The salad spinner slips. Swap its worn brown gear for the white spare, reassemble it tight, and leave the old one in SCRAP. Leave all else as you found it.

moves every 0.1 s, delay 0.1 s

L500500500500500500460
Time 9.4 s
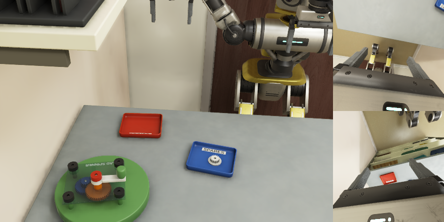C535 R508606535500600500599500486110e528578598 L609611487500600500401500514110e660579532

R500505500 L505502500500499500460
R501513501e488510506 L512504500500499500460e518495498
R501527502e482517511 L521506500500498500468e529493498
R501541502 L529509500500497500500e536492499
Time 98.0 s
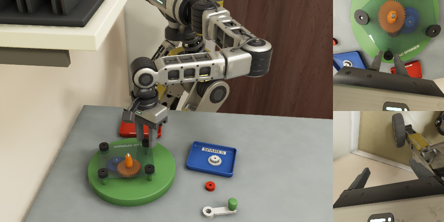C535 R481769635500600500546500411110e520656654 L490654434500600500421500561024e560598454

hold
hold
L500500500500487500500
L500500500500464500500
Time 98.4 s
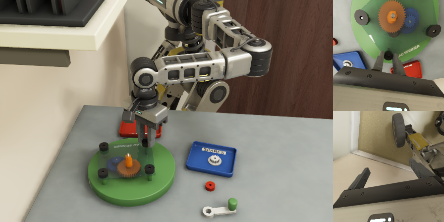C535 R481769635500600500546500411110e520656654 L490654434500600500412500548024e560598454

L500500500500448500500
L500500500500443500500
L500500500500442500500
L500500500500442500500
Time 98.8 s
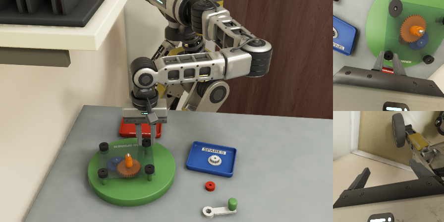C535 R481769635500600500546500411110e520656654 L490654434500600500406500465024e560599454

L500500500500443500500
L500500500500443500500
L500500500500442500500
L500500500500442500500
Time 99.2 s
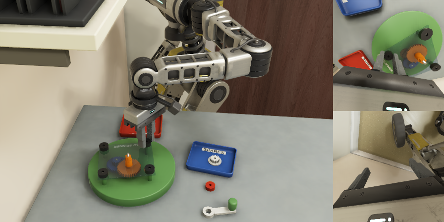C535 R481769635500600500546500411110e520656654 L490654434500600500466500406024e560599454

L500500500500442500500
L500500500500442500500
L500500500500443500500
L500500500500443500500
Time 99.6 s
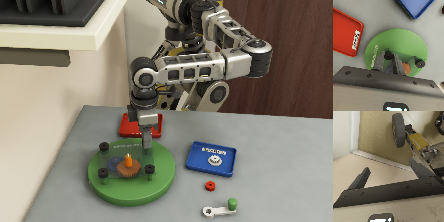C535 R481769635500600500546500411110e520656654 L490654434500600500540500409024e560599454

L500500500500442500500
L500500500500442500500
L500500500500442500500
L500500500500443500500
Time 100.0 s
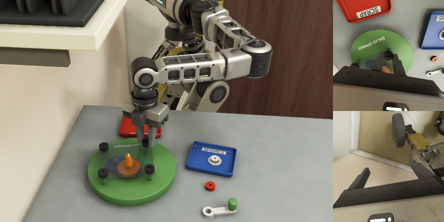C535 R481769635500600500546500411110e520656654 L490654434500600500596500472024e560599454

L500500500500443500500
L500500500500442500500e499497500
L500500500500442500500
L500500500500442500500
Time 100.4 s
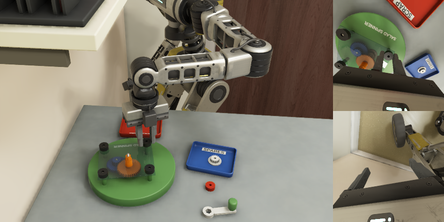C535 R481769635500600500546500411110e519655654 L490654434500600500583500556024e560598454

L500500500500442500500
L500500500500443500500
L500500500500456500500
L500500500500478500500
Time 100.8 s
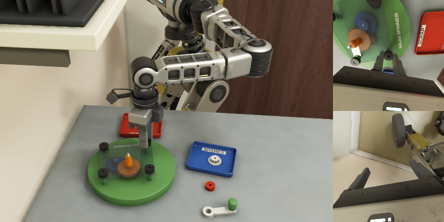C535 R481769635500600500546500411110e519656654 L490654434500600500515500599024e560599454

hold
hold
L500500500500500500510
L500500500500500500509
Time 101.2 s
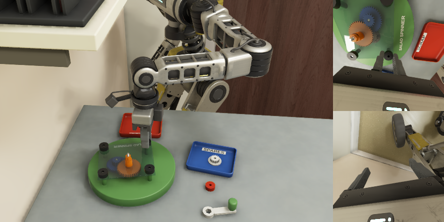C535 R481769635500600500546500411110e519656654 L490654434500600500513500599034e560599454

L500500500500505500500
L500500500500525500500
L500500500500546500500
L500500500500555500500
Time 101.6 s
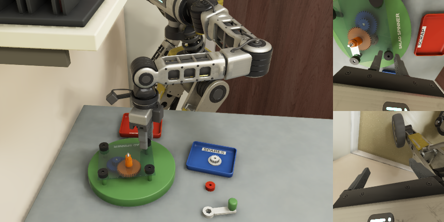C535 R481769635500600500546500411110e519656654 L490654434500600500548500588033e560599454

L500500500500557500500
L500500500500558500500
L500500500500558500500
L500500500500557500500
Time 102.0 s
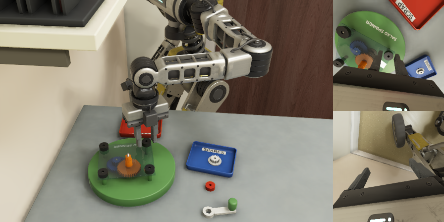C535 R481769635500600500546500411110e519656654 L490654434500600500600500510033e560599454

L500500500500557500500
L500500500500558500500
L500500500500558500500
L500500500500557500500
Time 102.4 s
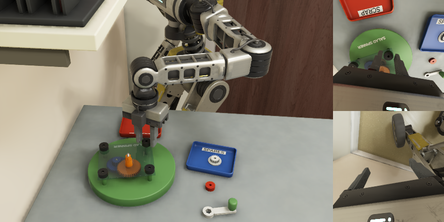C535 R481769635500600500546500411110e519656654 L490654434500600500571500430033e560599454

L500500500500557500500
L500500500500558500500
L500500500500558500500
L500500500500557500500
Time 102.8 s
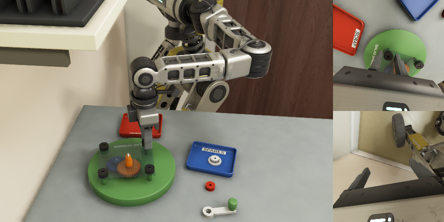C535 R481769635500600500546500411110e519656654 L490654434500600500503500400033e560599454

L500500500500557500500
L500500500500558500500
L500500500500558500500
L500500500500558500500
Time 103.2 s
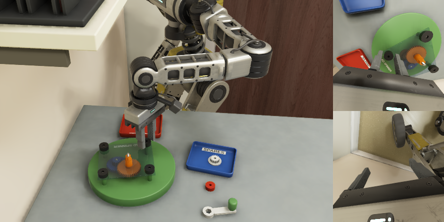C535 R481769635500600500546500411110e519656654 L490654434500600500425500433033e560599454

L500500500500557500500
L500500500500557500500
L500500500500558500500
L500500500500558499500e499497499
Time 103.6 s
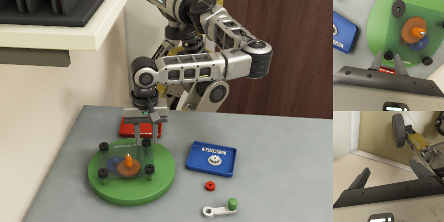C535 R481769635500600500546500411110e519656654 L490654434500600500403500525033e560599454

L500500500500553499500
L499500499500533500500
L500501500501512500500
L500500500
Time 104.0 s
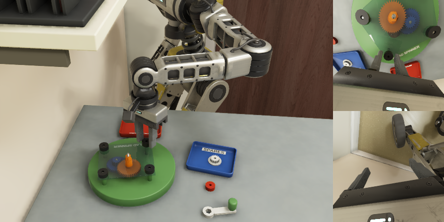C535 R481769635500600500546500411110e519655653 L490654434500600500421500561033e560599454

hold
L500500500500500500467
hold
hold
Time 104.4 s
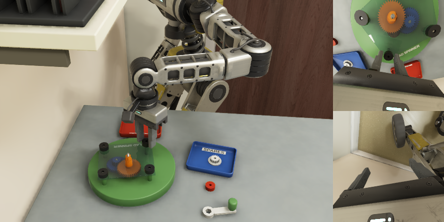C535 R481769635500600500546500411110e519655653 L490654434500600500421500562024e559599454

hold
L500500500500496500500
L500500500500475500500
L500500500500454500500
